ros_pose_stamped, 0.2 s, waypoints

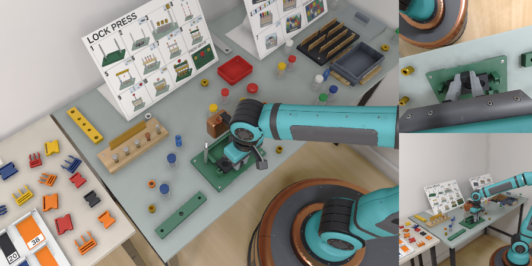R 425 54 40, 0 0 -100, 36 93 0, 21. Camera 304 525 949, 26 -47 -84, -88 -48 0
pose: {position: {x: 0.4245, y: 0.0539, z: 0.0399}, orientation: {x: -0.183, y: -0.983, z: 0.000, w: 0.001}}
gripper: {position: 0.0209}

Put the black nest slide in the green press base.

pose: {position: {x: 0.4384, y: 0.0487, z: 0.0390}, orientation: {x: -0.183, y: -0.983, z: 0.000, w: -0.001}}
gripper: {position: 0.0003}
